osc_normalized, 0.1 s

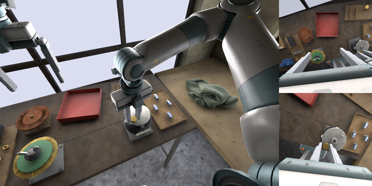R 414 -83 944, 0 0 -100, 26 -96 0, 32. L 519 199 1123, 0 0 -100, 0 -100 0, 128. Base. Camera 133 -23 1387, 67 -20 -72, -29 -96 0

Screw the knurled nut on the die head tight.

[0.002, -0.002, -0.003, 0.000, 0.001, 0.319, 0.50, 0.000, 0.000, 0.000, 0.000, 0.000, 0.000, -1.00, 0.000, 0.000, 0.000]
